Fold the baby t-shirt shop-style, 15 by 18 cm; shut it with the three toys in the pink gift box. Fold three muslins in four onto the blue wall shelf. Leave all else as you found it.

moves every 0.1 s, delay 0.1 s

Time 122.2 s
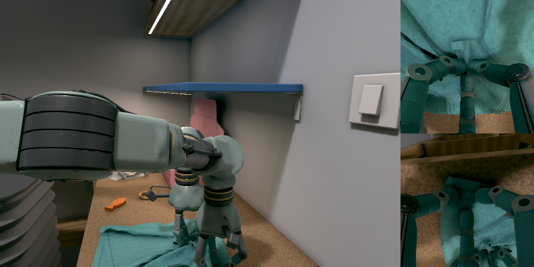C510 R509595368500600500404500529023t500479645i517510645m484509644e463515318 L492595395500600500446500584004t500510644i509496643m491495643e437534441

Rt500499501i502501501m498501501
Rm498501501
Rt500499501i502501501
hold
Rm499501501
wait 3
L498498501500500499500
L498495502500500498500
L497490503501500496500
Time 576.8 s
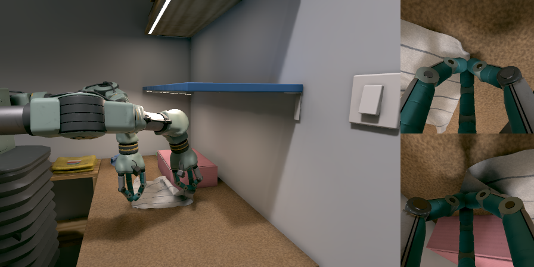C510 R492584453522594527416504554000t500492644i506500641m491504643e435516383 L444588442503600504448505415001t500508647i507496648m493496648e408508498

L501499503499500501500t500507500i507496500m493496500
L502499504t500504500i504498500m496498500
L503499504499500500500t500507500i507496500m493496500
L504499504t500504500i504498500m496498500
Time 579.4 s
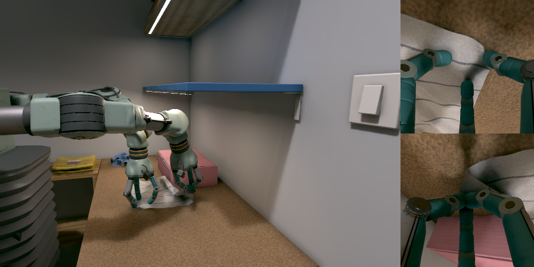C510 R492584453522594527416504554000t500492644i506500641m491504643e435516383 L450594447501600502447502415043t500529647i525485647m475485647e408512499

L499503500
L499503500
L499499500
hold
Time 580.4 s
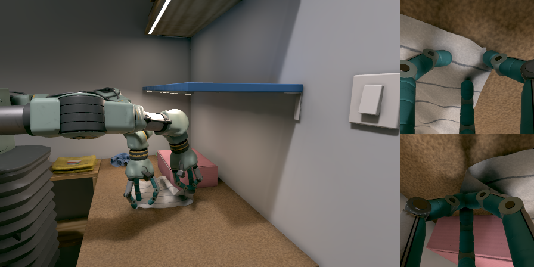C510 R492584453522594527416504554000t500492644i506500641m491504643e435516383 L450595447501600502447502415043t500530646i525485647m475485647e408513499

L499501500
L499503500
L499503500
hold
Lt500501501
hold
Li499501500m501501500
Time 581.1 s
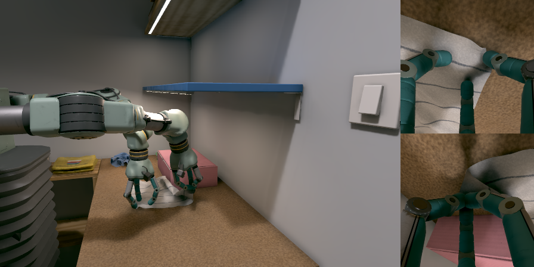C510 R492584453522594527416504554000t500492644i506500641m491504643e435516383 L450595447501600501447502415043t500529646i525485647m475485647e408513499

Lt500495499i493505498m507504498
Lt500491497i487508495m513508495
Lt500489496i486508494m514508494
Lt500490497i489506495m511507495
L499501501i495503498m505503498
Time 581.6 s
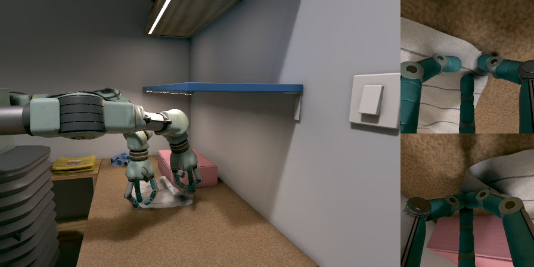C510 R492584453522594527416504554000t500492644i506500641m491504643e435516383 L450596447501600501447501415018t500520643i513493642m487492642e408514499

L499501501t500500501i501500502m499500502
L499502500t500502502i504498503m496498503
Lt500504503i505497504m495497504
Li504497503m496497503
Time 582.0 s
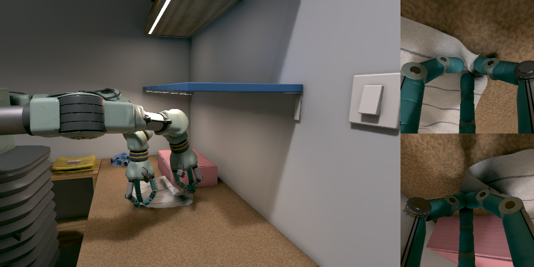C510 R492584453522594527416504554000t500492644i506500641m491504643e435516383 L450596447501600501447502415015t500517643i513493643m487493643e408514499

L499503501m496498502
Lt500504503i503498502
hold
L499503501t500505503i505497502m495497502
Lt500507503i507496502m494497502
L499503501i507496502m494496502
Lt500508503i507496502m494496502
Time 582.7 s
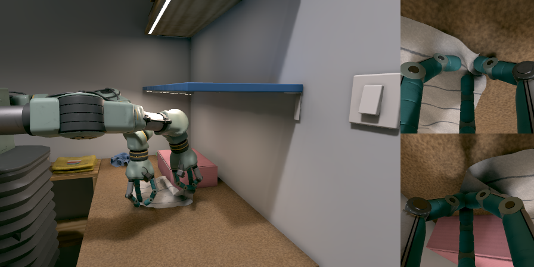C510 R492584453522594527416504554000t500492644i506500641m491504643e435516383 L450595447501600501447502415020t500518644i516491645m484491645e408514499

Lt500509503i507496502m493496502
L498503500t500508504i506496503m495497503
Lt500509504m494497503
L498503500t500505503i503498502m497498502
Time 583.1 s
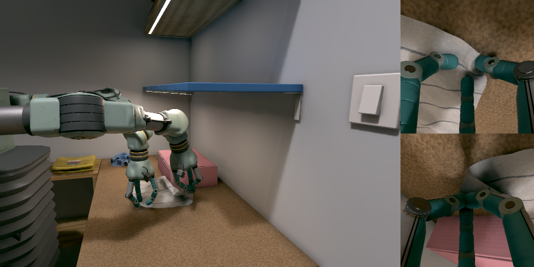C510 R492584453522594527416504554000t500492644i506500641m491504643e435516383 L450595447501600501447502415025t500519645i519489645m482490645e408514499

L498503500t500497499i493504497m506504497
Lt500491496i486508493m514508493
Lt500490496i485509493m514508493
Lt500489496i487508493m513507493
Li493504497m507504497
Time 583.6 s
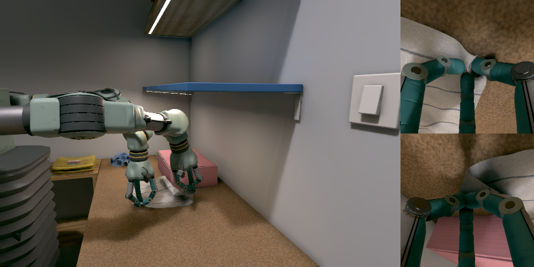C510 R492584453522594527416504554000t500492644i506500641m491504643e435516383 L450596447501600501447502415004t500512642i508495641m492496641e408514499

L499501501t500496499i497502499m503502499
L499502501t500499501i500500501m500500502
Lt500501502i503499503m497499503
L499503501t500503502i504498503m495498503
Lt500503502i503498502m496498502
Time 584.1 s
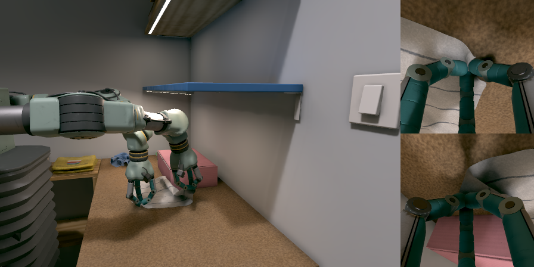C510 R492584453522594527416504554000t500492644i506500641m491504643e435516383 L450596447501600501447502415003t500511643i508496643m493495642e408514499

Lt500504503i504498502m496498502
Lt500507504i505497503m495497503
Lt500503502i501500501m499500501
Lt500500501i496502499m504502499
Lt500499500i494503498m505503498
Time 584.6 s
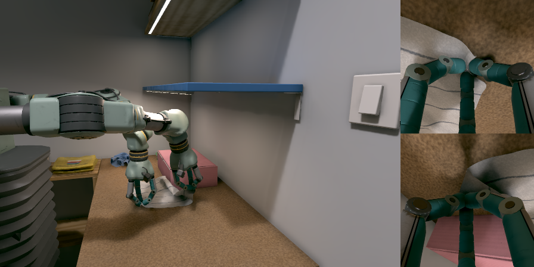C510 R492584453522594527416504554000t500492644i506500641m491504643e435516383 L450596447501600501447502415006t500511643i509495644m490494644e408514499

Lt500496499i491505496m508505496
L499503501t500493497i490506494m510506494
Lt500490495i486508490m513508491
Lt500488495i485509489m515509490
Lt500485493i482511486m517511487
Lt500484491i480512484m519512485
Li480513484
